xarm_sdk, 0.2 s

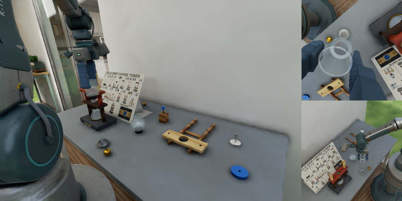R 397 242 284, 0 -2 -100, 90 43 -1, 51. Base. Camera -23 -320 423, 79 51 -34, 52 -85 -7
arm.set_servo_cartesian([396.7, 241.6, 284.4, -179.6, 0.9, 115.3])
arm.set_gripper_position(483)
base.move(0.0, 0.0, 0.0)

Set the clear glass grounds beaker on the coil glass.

arm.set_servo_cartesian([408.4, 294.9, 309.9, -180.0, 0.4, 116.3])
arm.set_gripper_position(419)
base.move(0.1, 0.2, 0.0)
